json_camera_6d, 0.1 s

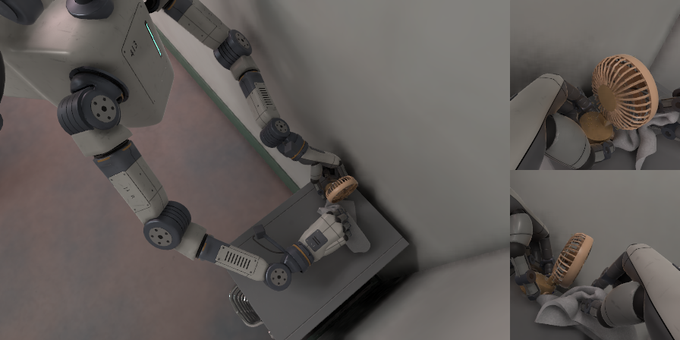R 210 112 815, 63 -21 74, 46 -66 -59, 0, tips 16 37 125, 16 56 127, 6 45 63, -11 43 56, -22 42 51. L 207 58 873, 29 91 28, -96 29 3, 21, tips 17 -22 124, 15 -72 125, 6 -45 63, -10 -43 56, -22 -41 51. Camera 855, -7 -39 -92
{"right": {"position": [0.210, 0.112, 0.815], "rotation": [-0.618, -0.717, 0.323, 0.465, -0.664, -0.585], "gripper": 0.000, "thumb": [0.016, 0.037, 0.125], "index": [0.016, 0.056, 0.127], "middle": [0.006, 0.045, 0.063], "ring": [-0.011, 0.043, 0.056], "little": [-0.022, 0.042, 0.051]}, "left": {"position": [0.207, 0.058, 0.873], "rotation": [0.058, 0.279, -0.959, -0.955, 0.295, 0.028], "gripper": 0.021, "thumb": [0.017, -0.022, 0.124], "index": [0.015, -0.072, 0.125], "middle": [0.006, -0.045, 0.063], "ring": [-0.010, -0.043, 0.056], "little": [-0.022, -0.041, 0.051]}}

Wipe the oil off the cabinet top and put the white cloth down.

{"right": {"position": [0.210, 0.112, 0.815], "rotation": [-0.619, -0.716, 0.323, 0.464, -0.665, -0.586], "gripper": 0.000, "thumb": [0.020, 0.079, 0.102], "index": [0.025, 0.013, 0.100], "middle": [0.006, 0.045, 0.063], "ring": [-0.011, 0.043, 0.056], "little": [-0.022, 0.042, 0.051]}, "left": {"position": [0.207, 0.059, 0.875], "rotation": [0.062, 0.281, -0.958, -0.956, 0.294, 0.024], "gripper": 0.006, "thumb": [0.019, -0.056, 0.112], "index": [0.020, -0.039, 0.113], "middle": [0.006, -0.045, 0.063], "ring": [-0.011, -0.043, 0.055], "little": [-0.021, -0.041, 0.052]}}
